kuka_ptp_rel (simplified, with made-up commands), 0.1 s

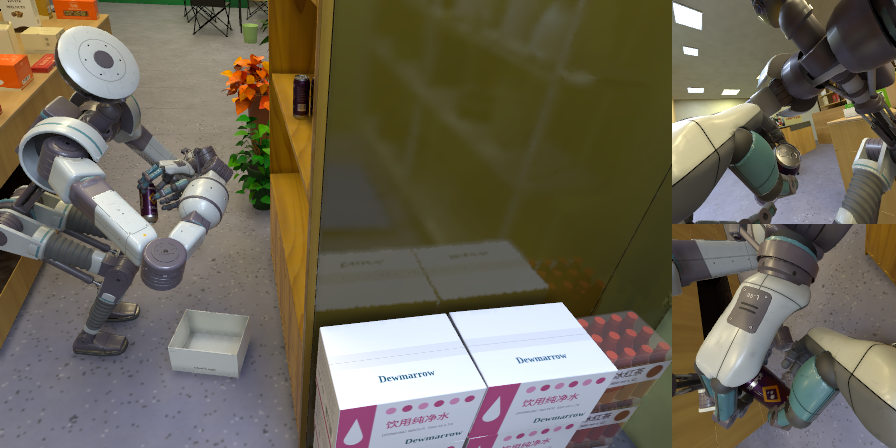R joints 106 43 -74 129 -59 93 -135, 355 -58 744, -91 -30 -28, 1 67 -74, 71, tips 21 12 153, 30 104 154, 6 104 155. L joints 61 31 -35 137 122 -79 -32, 304 -28 770, -66 -40 -63, 27 66 -70, 50, tips 22 -23 153, 30 -92 154, 5 -93 155. Torso joints 171. Base. Camera 804 -1531 1657, 11 82 -56, 99 -8 7

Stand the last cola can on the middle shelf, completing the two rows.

R: PTP_REL {A1 -0.56, A2 0.57, A3 -0.25, A4 1.08, A5 -0.39, A6 -0.47, A7 0.12}
R: GRIP(71.7)
L: PTP_REL {A1 -0.06, A2 0.01, A3 -0.02, A4 -0.05, A5 -0.01, A6 -0.03, A7 -0.08}
L: GRIP(35.1)
